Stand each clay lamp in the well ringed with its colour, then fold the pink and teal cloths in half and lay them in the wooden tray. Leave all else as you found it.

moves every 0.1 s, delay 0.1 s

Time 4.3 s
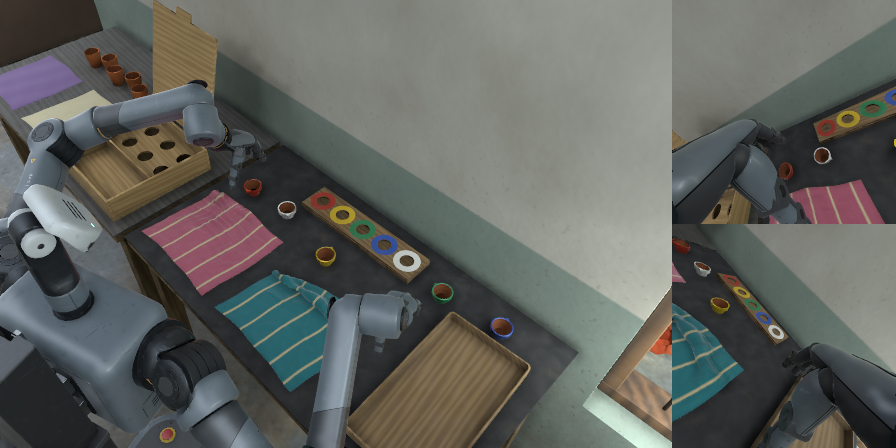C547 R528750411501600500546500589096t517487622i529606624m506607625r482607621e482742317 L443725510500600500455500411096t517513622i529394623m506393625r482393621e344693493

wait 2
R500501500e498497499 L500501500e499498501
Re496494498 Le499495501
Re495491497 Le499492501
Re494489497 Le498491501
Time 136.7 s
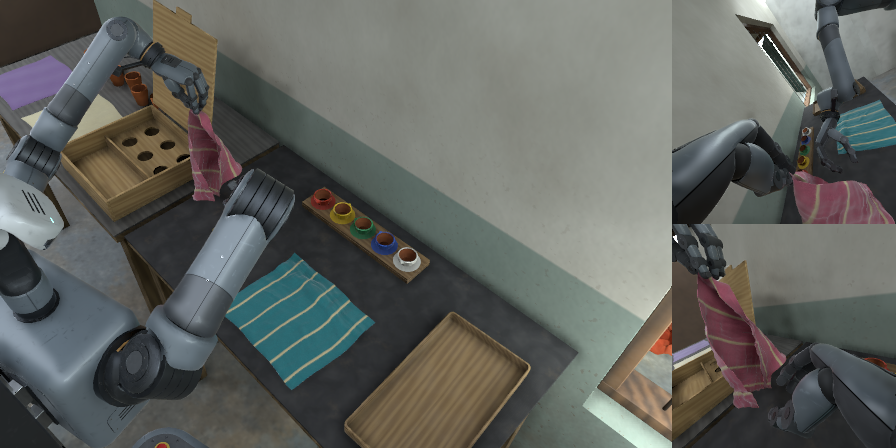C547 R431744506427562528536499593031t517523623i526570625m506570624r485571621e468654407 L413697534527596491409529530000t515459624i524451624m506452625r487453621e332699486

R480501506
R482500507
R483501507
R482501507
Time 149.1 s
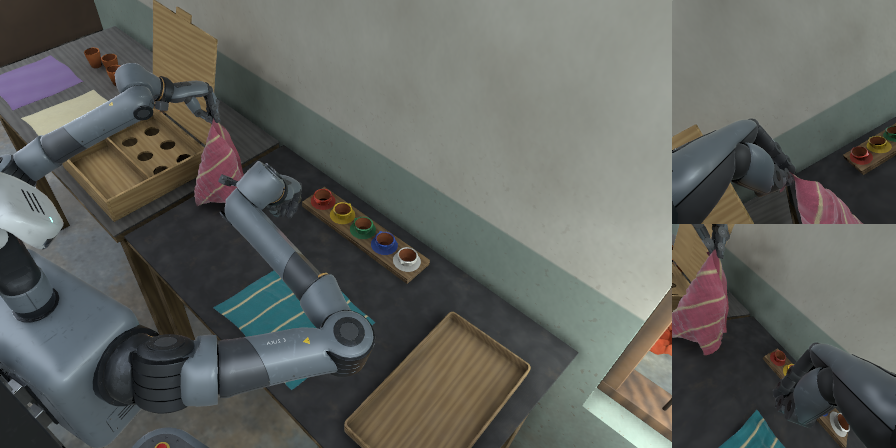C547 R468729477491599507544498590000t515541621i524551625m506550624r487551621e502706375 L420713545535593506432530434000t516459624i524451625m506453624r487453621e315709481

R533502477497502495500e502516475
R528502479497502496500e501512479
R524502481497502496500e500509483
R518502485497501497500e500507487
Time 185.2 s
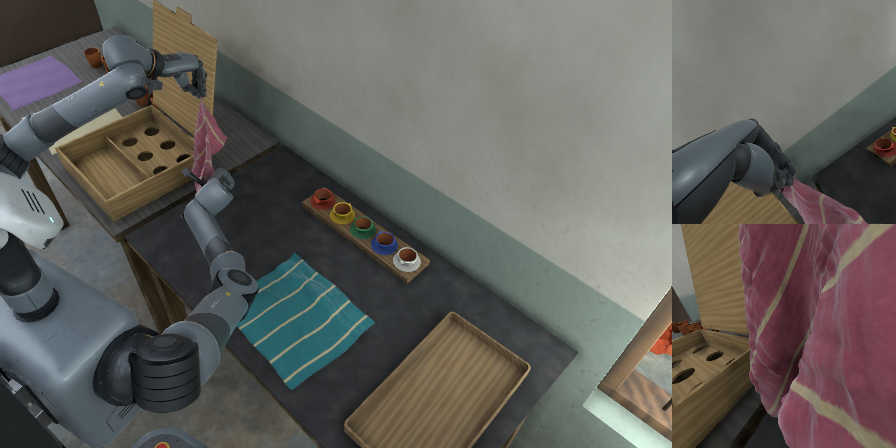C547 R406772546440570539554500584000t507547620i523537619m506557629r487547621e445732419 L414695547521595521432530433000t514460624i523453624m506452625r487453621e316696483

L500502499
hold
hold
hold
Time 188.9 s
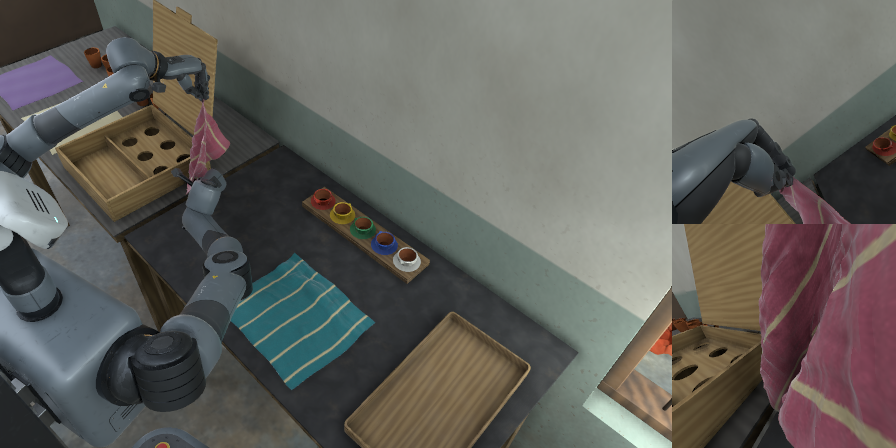C547 R400774547443571540557499582000t507548619i523537619m506559629r487548621e443723423 L416696547521596521431529433000t514460624i523453624m506452625r487453621e315697483

R469496496t515528484r500494497e489498502
R470495496e489498502 L494496498
R497498498500500500500e501501500 L495498498 B500500500
R498498498r500494497
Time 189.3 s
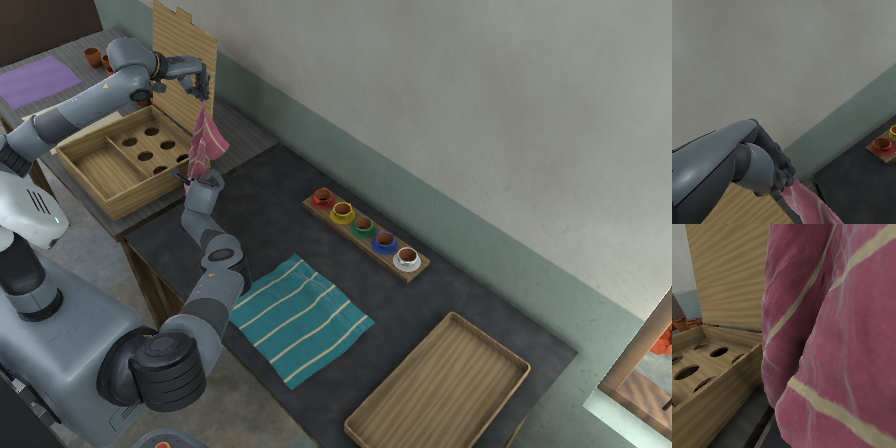C547 R399774547443571541557499582000t506551618i523536619m506560629r487550621e442721424 L416696547520596521431529433000t514460624i523453624m506452625r487453621e315697483

hold
R491499499 L498498499
R491499499 L500498499
hold
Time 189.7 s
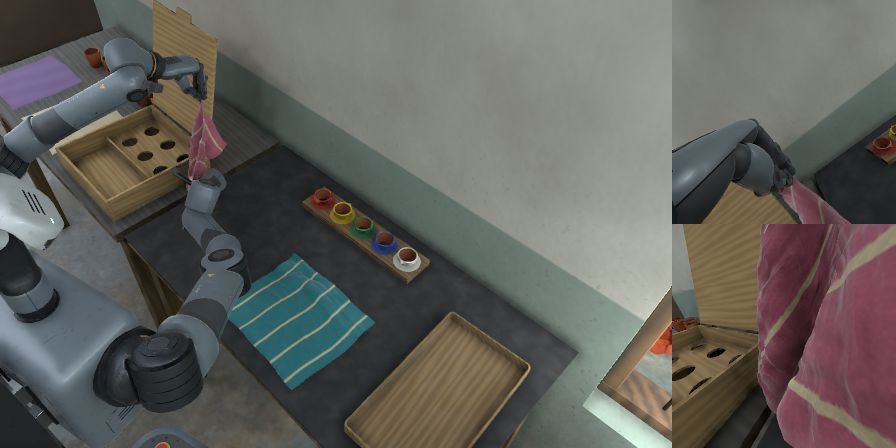C547 R401774547444572541558498582000t506551618i523536619m506559629r487549620e443721424 L415696547521596521432530433000t514460624i523453624m506452625r487453621e315697483

hold
L498498499
hold
hold
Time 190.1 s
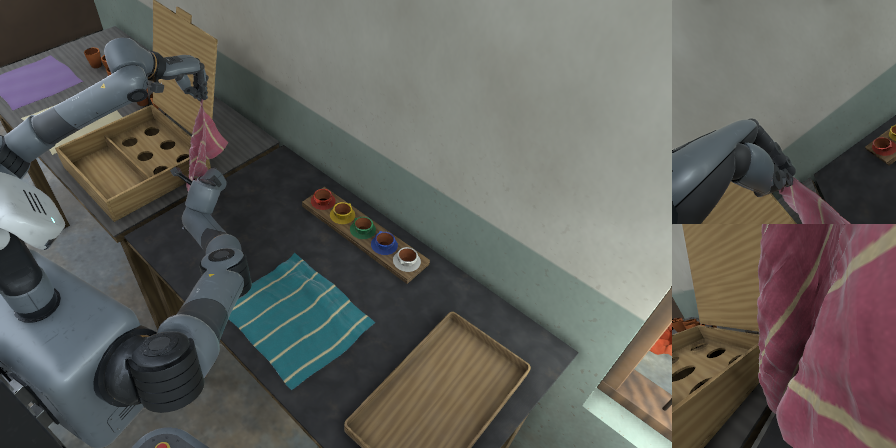C547 R401774547444572541558498582000t506551618i523536619m506559629r487548620e443721424 L415696547521596521431530433000t514460624i523453624m506452625r487453621e315697483

R491499498
hold
hold
hold
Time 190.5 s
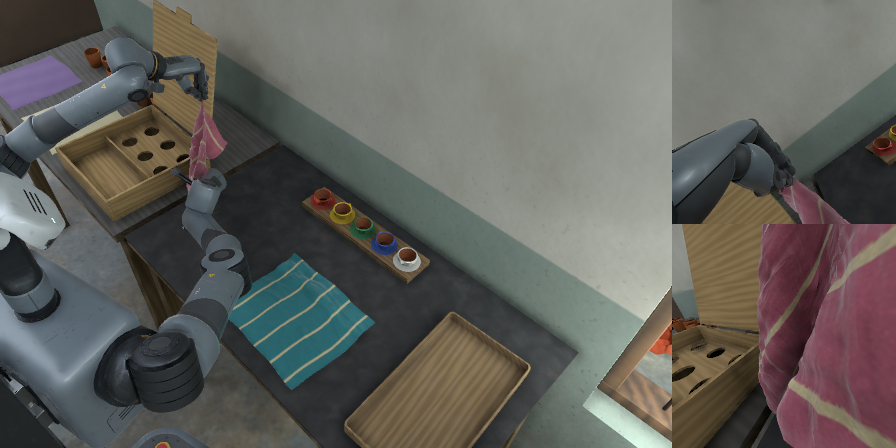C547 R401774547444572541558498582000t506551618i523536619m506559629r487548620e443721424 L415696547521596521431530433000t514460624i523453624m506452625r487453621e316697483

hold
hold
hold
hold
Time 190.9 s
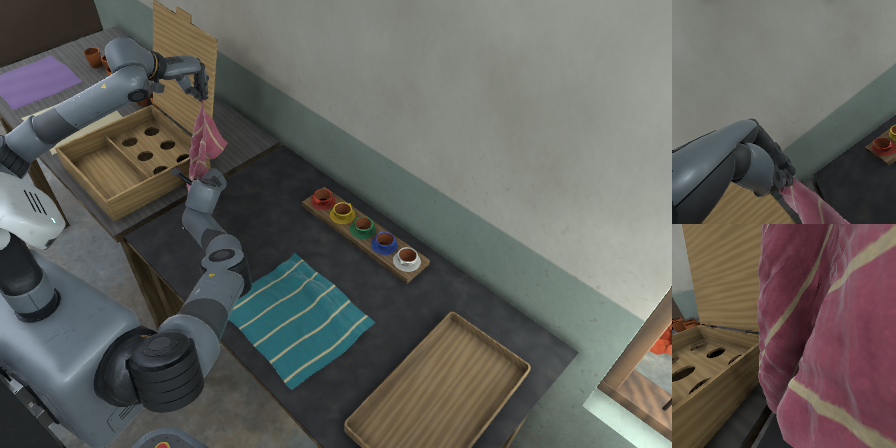C547 R401774547444572541558499582000t506551618i523536619m506559629r487548620e443721424 L415696547521596521431530433000t514460624i523453624m506452625r487453621e316697483

hold
hold
R490499498
R489499498
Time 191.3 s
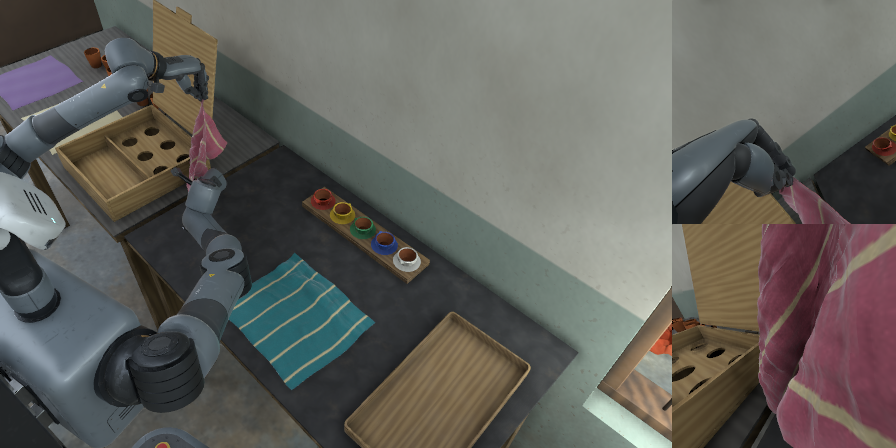C547 R401774547444572541558498582000t506551618i523536619m506559629r487548620e443721424 L415696547521596521431530433000t514460624i523453624m506452625r487453621e316697483

R488498498e496496502
R487498498e496494502
R486498498r500496498e496496502
R485498497e496498502
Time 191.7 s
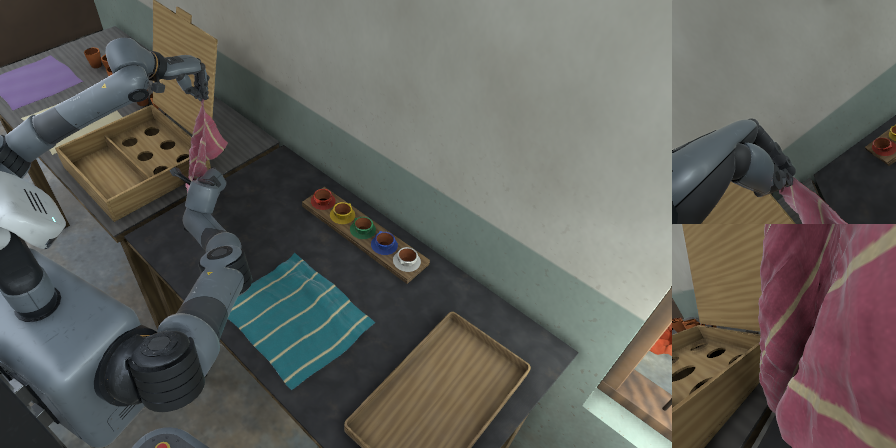C547 R400774547444572541558498581000t506551618i523536619m506559629r487549620e442720424 L415696547521596521431529434000t514460624i523453624m506452625r487453621e316697483

R484498497e495497502 L497497499
R483498497r500496498e493497502
R482498497
R481498497
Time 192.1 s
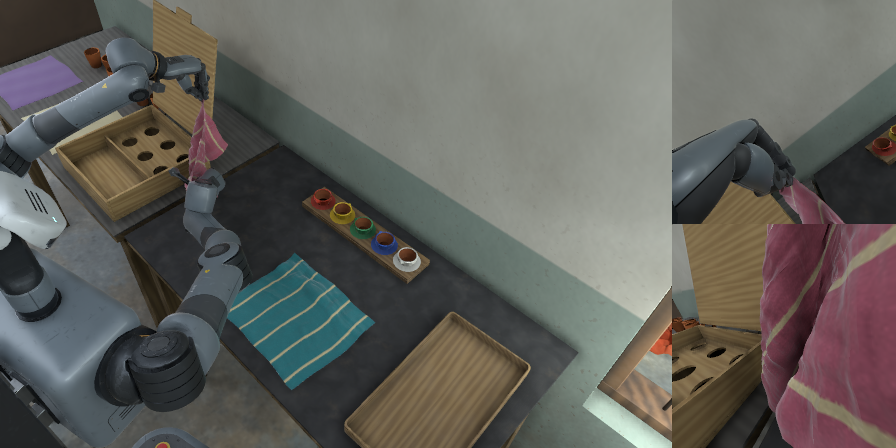C547 R400774547445572541558498581000t506551618i523536619m506560629r487550620e442718425 L415696547521596521431529434000t514460624i523453624m506452625r487453621e316697483

R480497497
R479497496r500496498 L496497498
R478497496
R477497496
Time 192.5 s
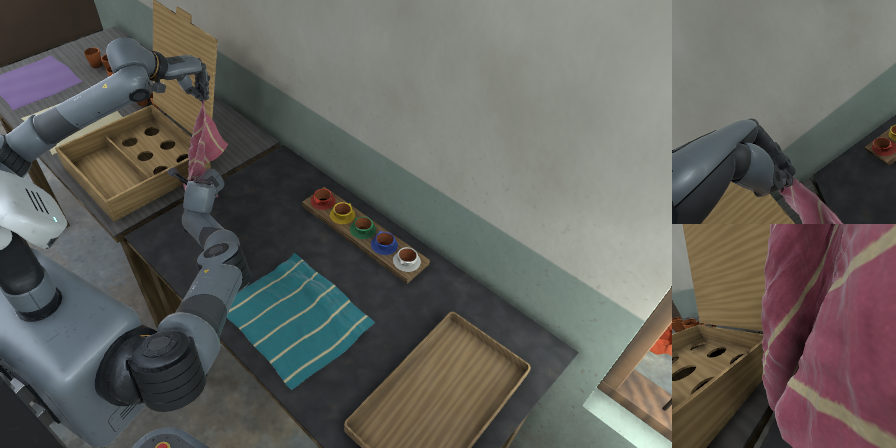C547 R399774547445572542559498581000t505551618i523536619m506560629r487551620e441718425 L416696547521596521431529434000t514460624i523453624m506452625r487453621e315697483

R476497496e492496502 L496497498
R476497496r500495498e492495503
R475497496r500495498
R473496496 L495497498
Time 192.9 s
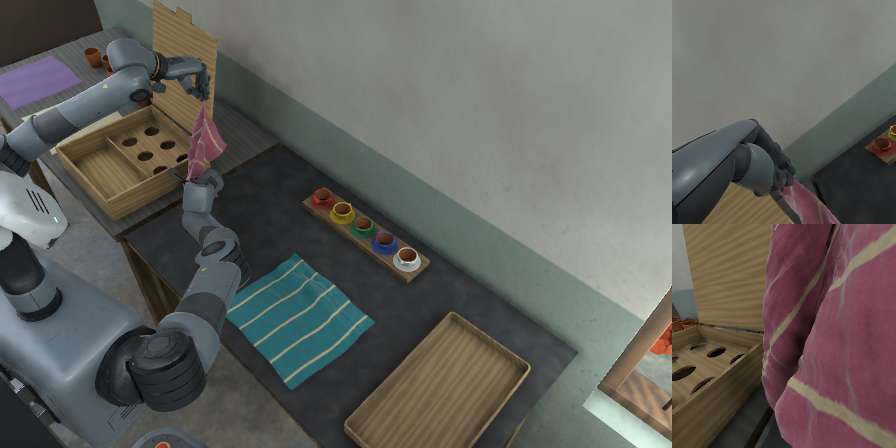C547 R399774547446573542559498581000t505552618i523536619m506560629r487552621e441717425 L416696547521596521431529434000t514460624i523453624m506452625r487453621e315697483

R472496496t516525485
R471496495501496502500r500495498
R470496495 L494496498
R469496495
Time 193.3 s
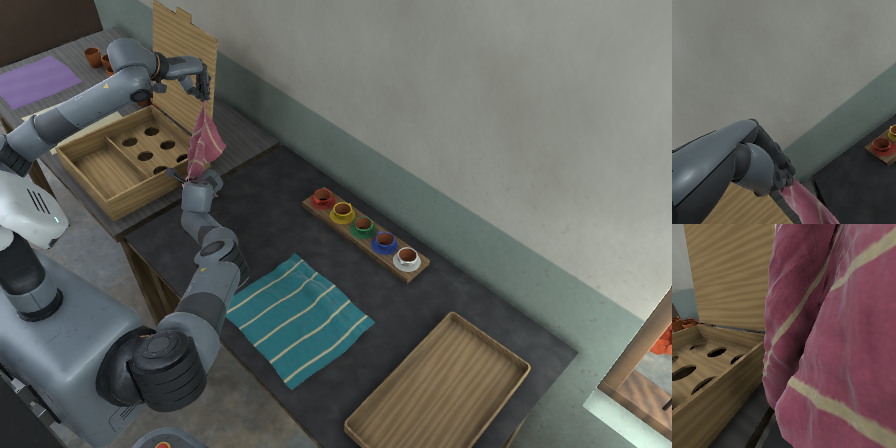C547 R398774547446573542559497581000t505553617i523536618m506560630r487553621e440717425 L416696547521596521431529434000t514460624i523453624m506452625r487453621e316697483

R468496495 L494497498500499499500
R467496495r500495498 L494497498
R466496495t516524486
R466496495 L493496498
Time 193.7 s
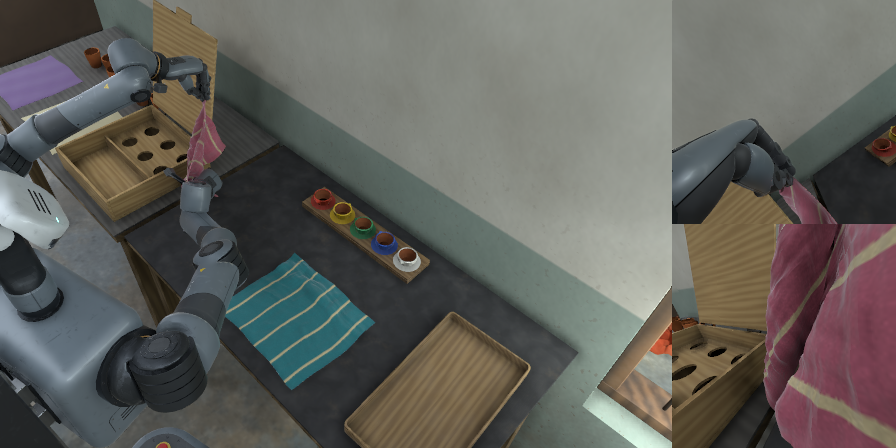C547 R398774547447573542560497580000t505553617i523535618m506561630r487554621e439717425 L416697547521596521431529433000t514460624i523453624m506452625r487453621e315697483

R465495495
R463495494r500495498 L493496498
R463495494
R463496494 L493496498
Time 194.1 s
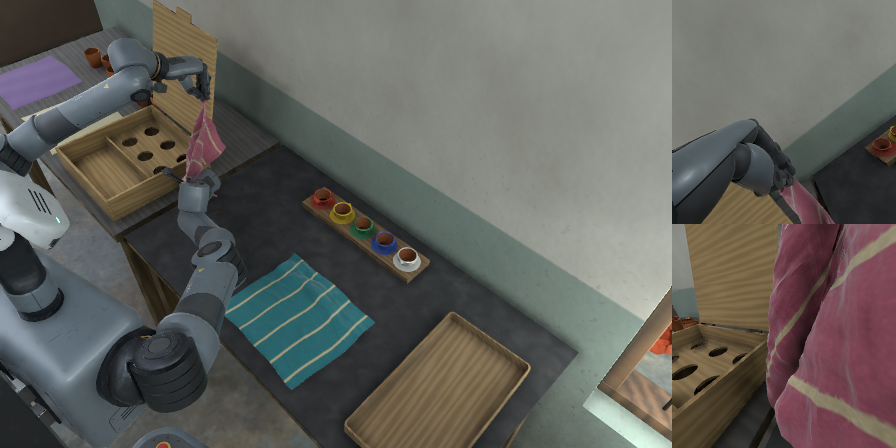C547 R397774547447573543560497580000t505554616i523535618m506561630r487556621e438717425 L416696547521596521431529433000t514460624i523453624m506452625r487453621e315697483

R463495494r500495498
R463495494
R464495494
R464495494r500495498
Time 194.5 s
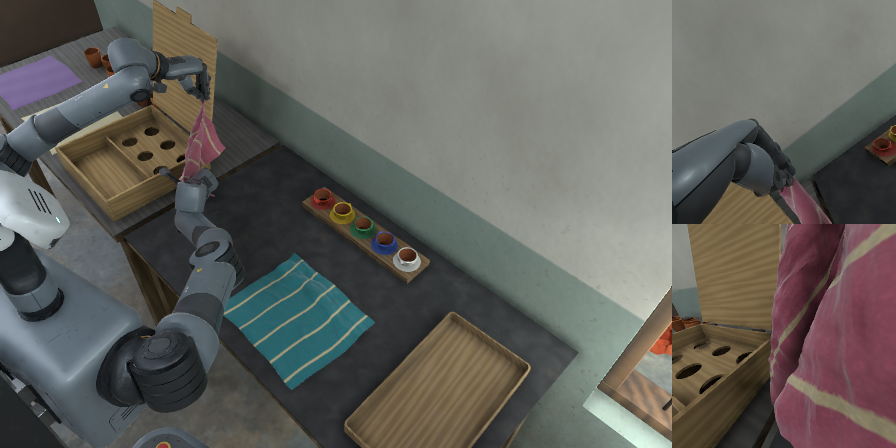C547 R395774547447573543560497580000t505554616i522535618m506561630r487556620e437717425 L416696547521596521431529433000t514460624i523453624m506452625r487453621e315697483

R464495494t516522487
R464495494r500496498
R464495494r500496499
R464495494r500497499
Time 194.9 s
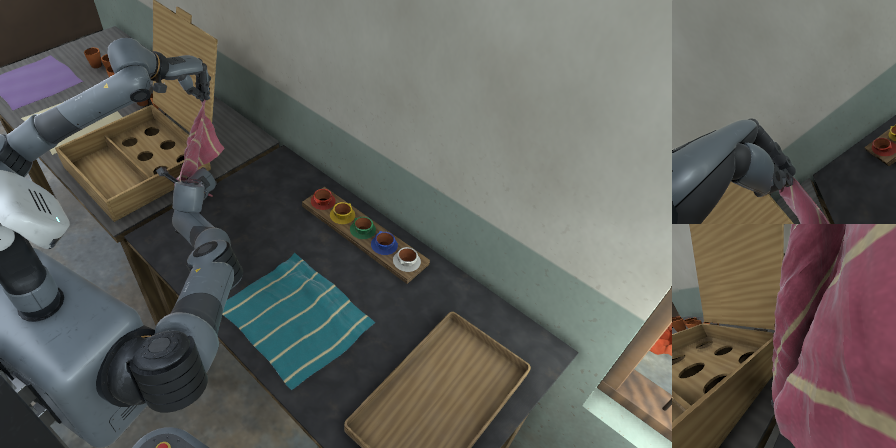C547 R393774547447573543560497580000t505555616i522535618m506561630r486557620e436717425 L416697547521596521431529433000t514460624i523453624m506452625r487453621e315697483

hold
hold
Rr500497499
R468496494501495503500
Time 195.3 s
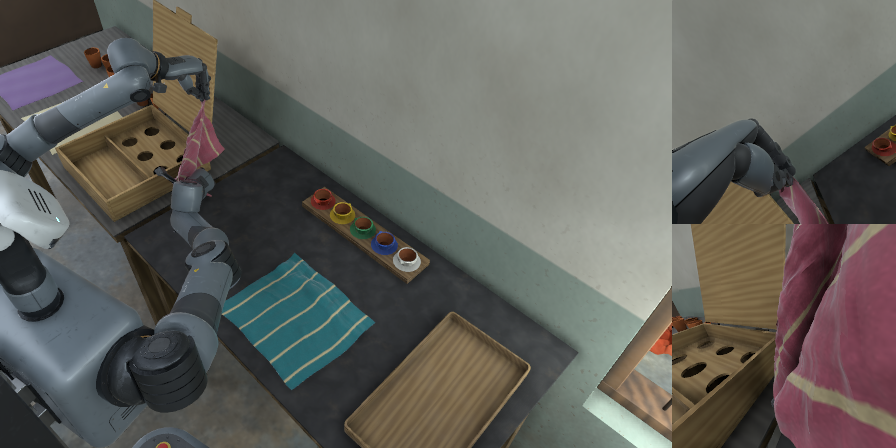C547 R393774547447573543560497580000t504555616i522535618m506562630r486558620e435717425 L416697547521596521431529433000t514460624i523453624m506452625r487453621e315697483

hold
Rr500498500
hold
hold
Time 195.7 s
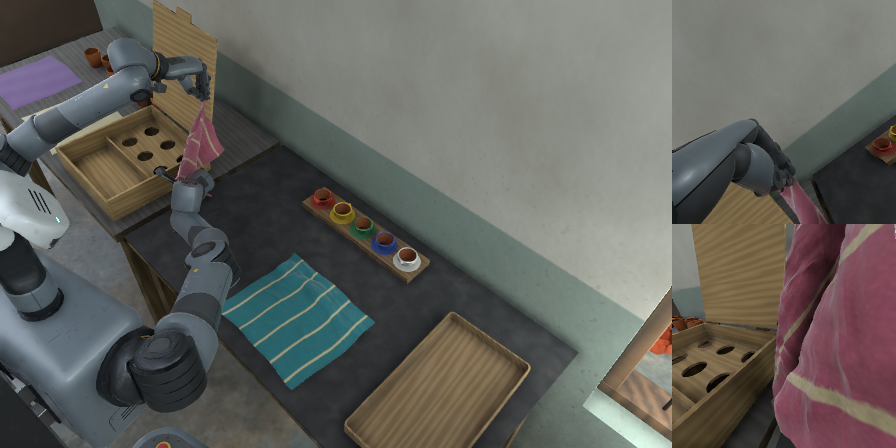C547 R393774547447573542560498580000t504555616i522534618m506562630r486559619e435717425 L416697547521596521431529433000t514460624i523453624m506452625r487453621e315697483

hold
hold
hold
hold
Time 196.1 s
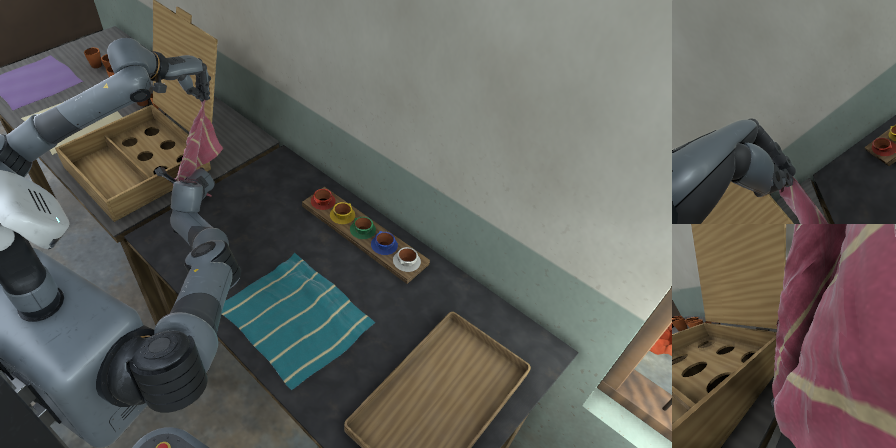C547 R393774547447573542560498580000t504555616i522534618m506562630r486559619e435717425 L416697547521596521431529433000t514460624i523453624m506452625r487453621e315697483

hold
hold
hold
hold
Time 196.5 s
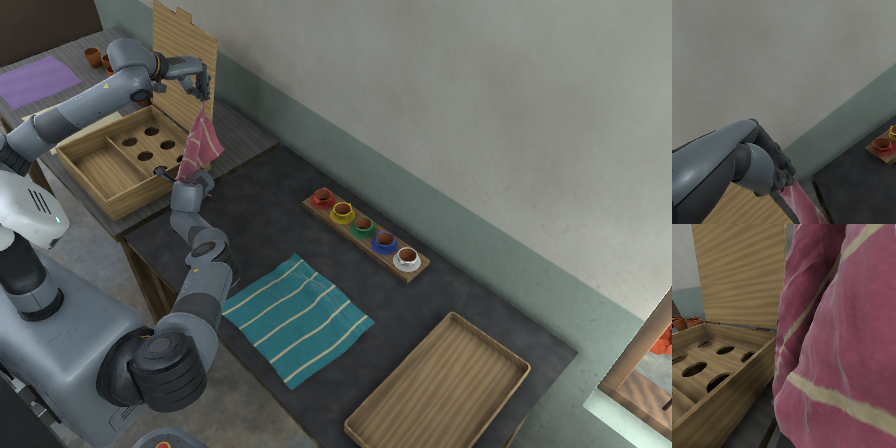C547 R393774547447573542560498580000t504555616i522534618m506562630r486559619e435717425 L416697547521596521431529433000t514460624i523453624m506452625r487453621e315697483

hold
hold
hold
R468495494
R467495494 L492496497
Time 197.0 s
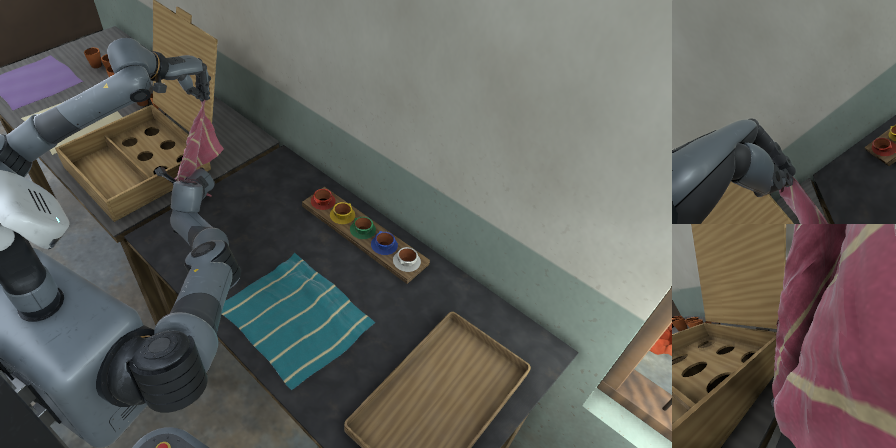C547 R393774547447573542560498580000t504555616i522534618m506562630r486559620e435717425 L416697547521596521431529433000t514460624i523453624m506452625r487453621e315697483

R466495493 L491496496
R465496492 L491496496
R465496492 L491496496
R465495493 L491496496
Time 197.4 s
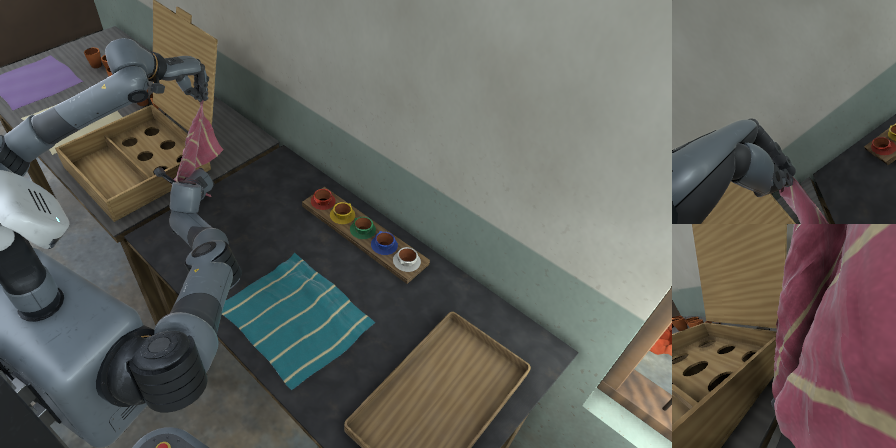C547 R392774547447573542560498580000t504556616i522534618m506562630r486559620e436717425 L415697546521596521431529433000t514460624i523453624m506452625r487453621e314697483

R464495492 L491496496
R464495492 L491496496
R465496492 L492496496
R464496492 L492496496
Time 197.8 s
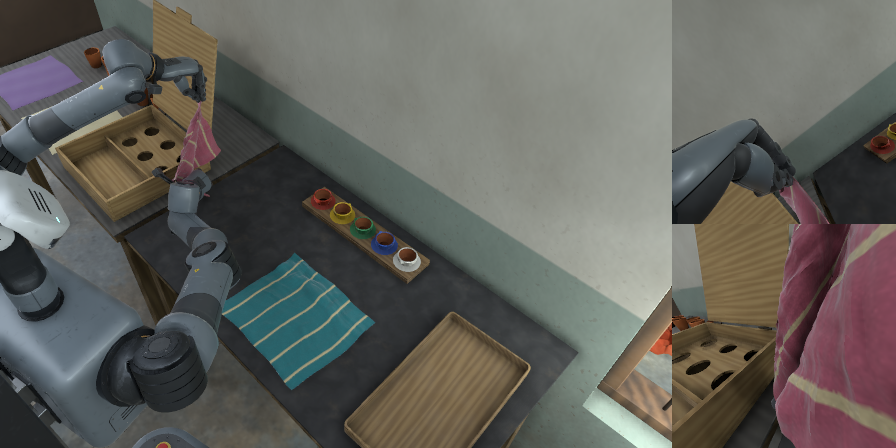C547 R391774546447573542560497580000t504556615i522534618m506562630r486560620e436718425 L414697546521596521431529433000t514460624i523453624m506452625r487453621e313697482

R464495492 L491496495
R464495492r500497499 L491496495
R464495491 L491496496
R464496491 L491496496
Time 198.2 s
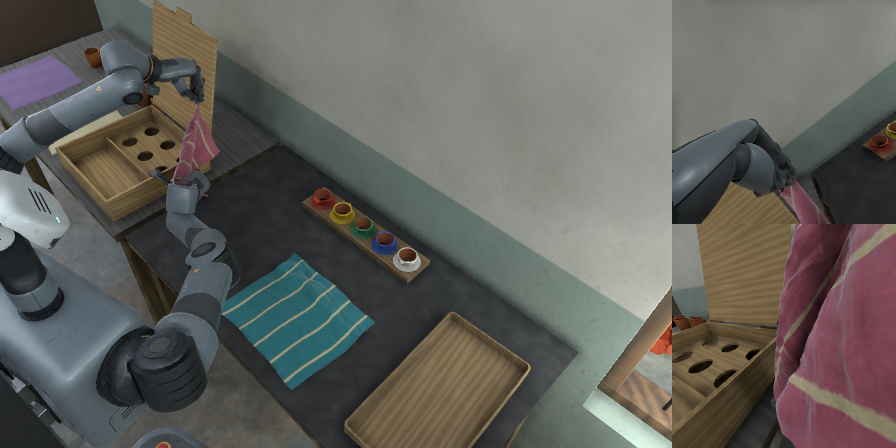C547 R389774546447573542560497580000t504556615i522534618m506562630r486560620e435718425 L413697545521596521431529433000t514460624i523453624m506452625r487453621e311697482

R465495492r500497500 L491496496
R464495491r500498500 L492496495
R464495491 L492496495
R464496491 L491496495
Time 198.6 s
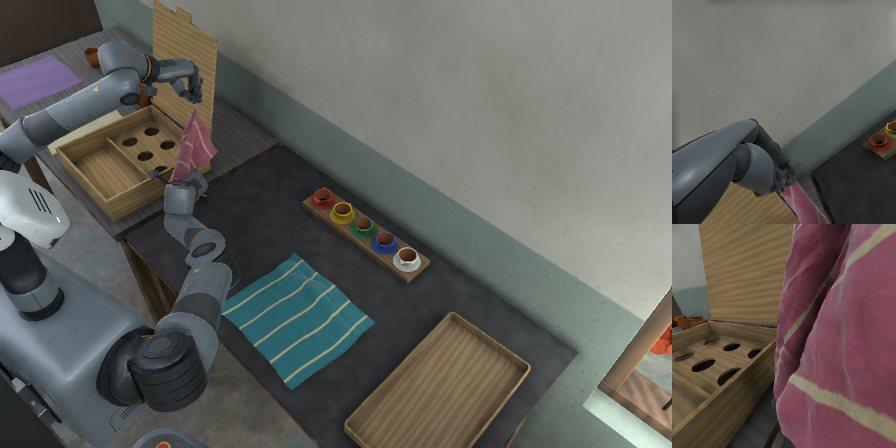C547 R388774545447573543560497580000t504557615i522534618m506563630r486562620e435718425 L411697544521596521431529434000t514460624i523453624m506452625r487453621e310697481

L491496496
R496497498500500499500 L495497497 B500500500
L496496498
R492498498
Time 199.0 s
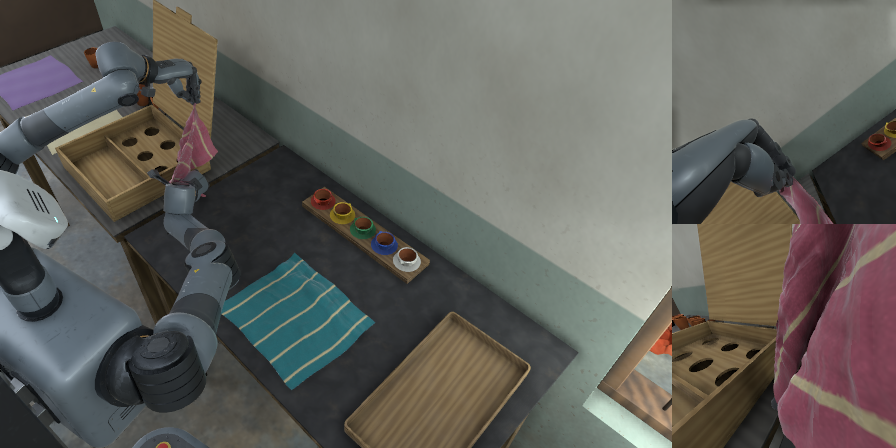C547 R390774545449574543561497579000t504556615i522534617m506562630r486561620e436718425 L411697544521596521431530434000t514460624i523453624m506452625r487453621e309697481

Rr500497499
hold
hold
hold
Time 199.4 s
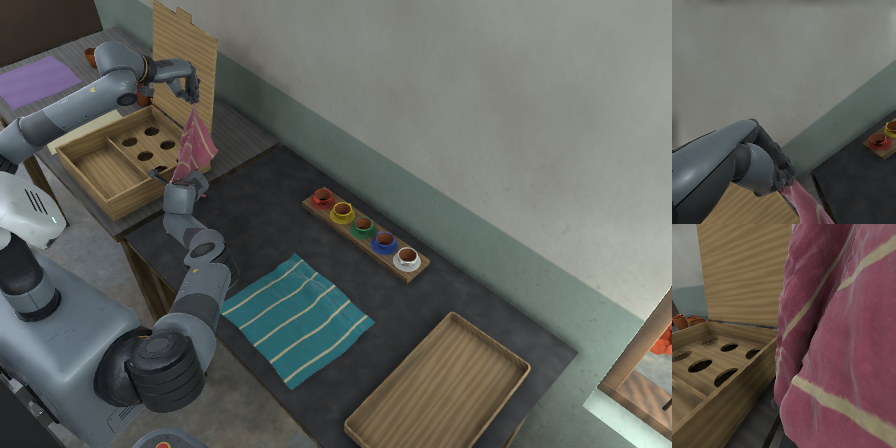C547 R389774545448574543561497579000t504556615i522534617m506562630r486561620e435718425 L410697544521596521431529433000t514460624i523453624m506452625r487453621e309697481

hold
hold
hold
hold
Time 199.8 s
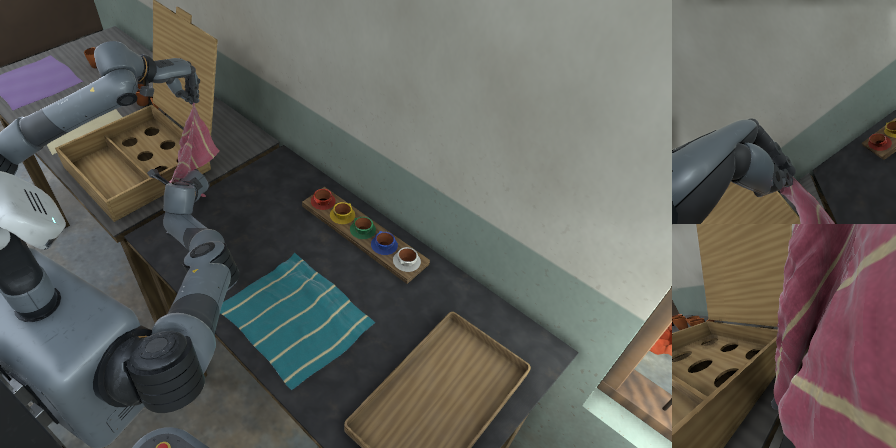C547 R389774545448574543561497579000t504556615i522534617m506562630r486561620e435718425 L410697544521596521431530434000t514460624i523453624m506452625r487453621e309697481

hold
R490499497 L497497498
R489499496 L496497497
R488499495 L496498496
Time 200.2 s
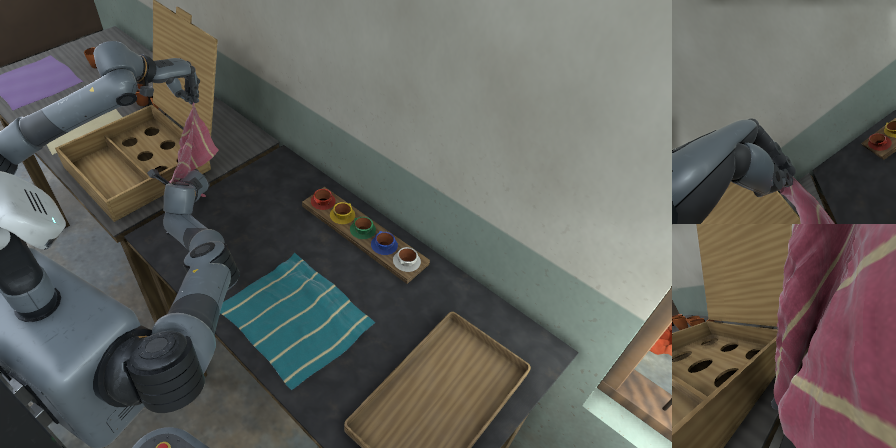C547 R389774545449574543561497579000t504556615i522534617m506562630r486561620e435718425 L410697544521596521431530434000t514460624i523453624m506452625r487453621e309697481

R487499495 L496498496
R486499495 L496497496
R485499495 L496497496
R484498494 L495497496
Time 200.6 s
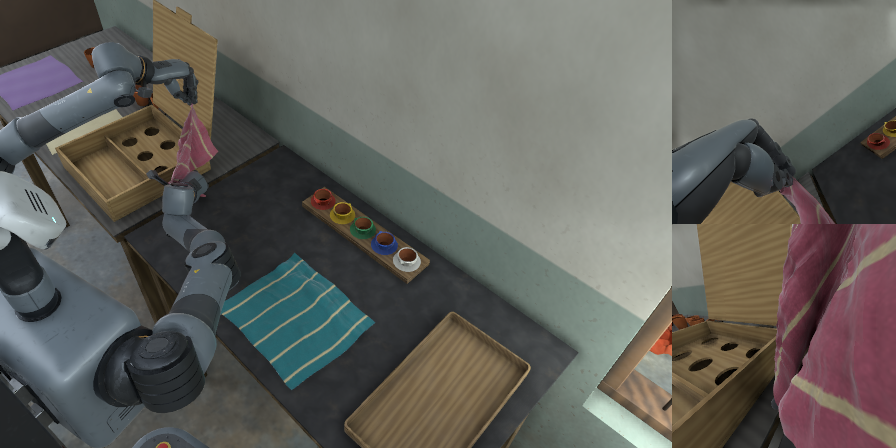C547 R389774545449574543562497579000t504556615i522534617m506562630r486562620e436718425 L409697543521596521431530434000t514460624i523453624m506452625r487453621e308696480

R483498494 L495497496
R482499494r500497499 L494498496
R481499493 L494498496
R480498493 L494497496
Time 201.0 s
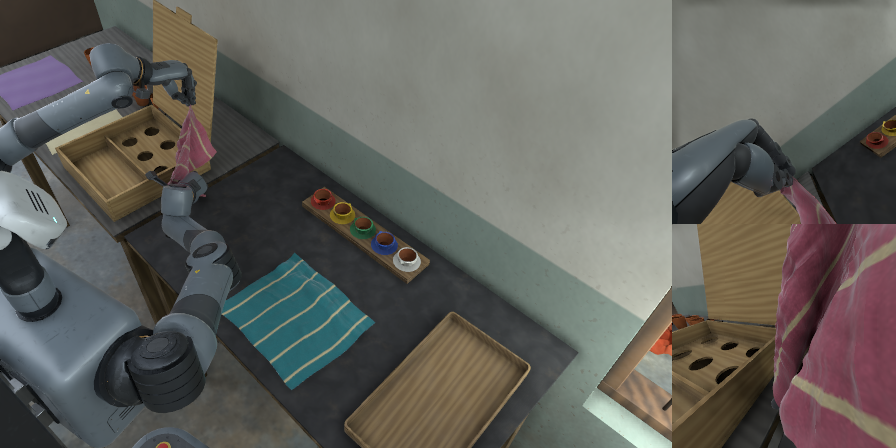C547 R388774544449575544562496578000t504557615i522534617m506563630r486563620e436718425 L408697542521596521431529434000t514460624i523453624m506452625r487453621e307696479

R479498493 L495497496
R478498492r500497500 L494497496
R478497492 L494496495
R477497492 L493496495
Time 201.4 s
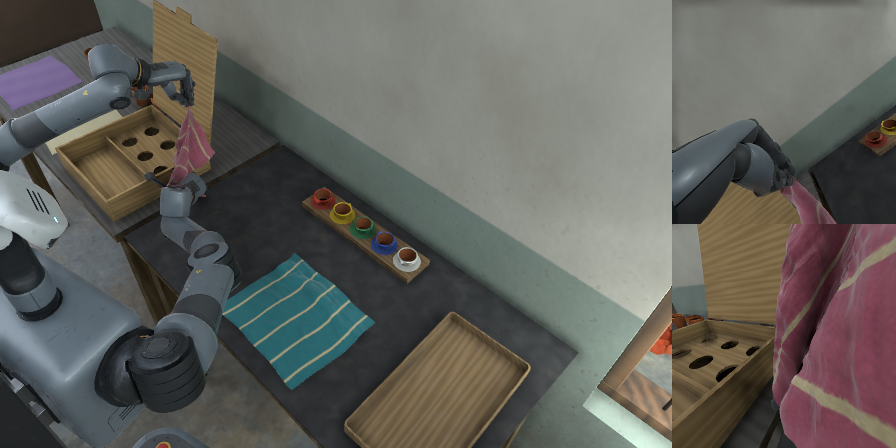C547 R388774543450575544562496578000t504557615i522534617m506563630r486564620e437718425 L407697541521596521431529434000t514460624i523453624m506452625r487453621e305696479

R475498492 L493497495
R474498491 L493498495
R474497491 L493497495
R473497490 L493496495
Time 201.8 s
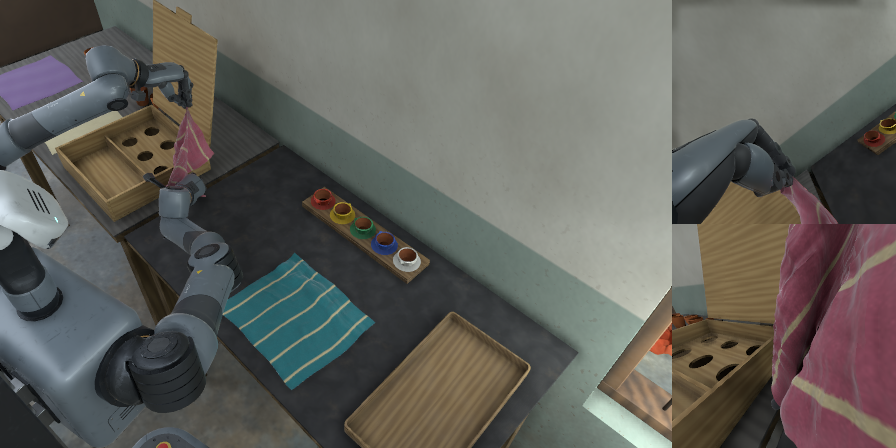C547 R388775543451575544563496578000t504557615i522534617m506563630r486565620e437719425 L406697540521596520431529434000t514460624i523453624m506452625r487453621e304696478

R471497490 L493496495501499500500
R470497490 L493496495
R470497490 L492497495
R469497489t516519489 L492497494
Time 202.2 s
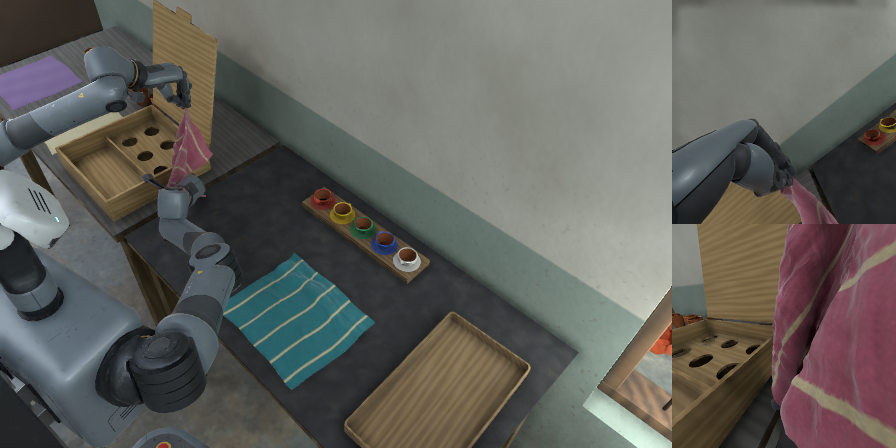C547 R387775542451575545563495577000t504557615i522534617m506563630r486566621e437719424 L405697540520596521431529433000t514460624i523453624m506452625r487453621e303695477

R467496489 L492496494
R467496488500495503500e494498501 L492496495
R466496488e494498501 L491496495
R465497488r500494498e492500501 L491496494
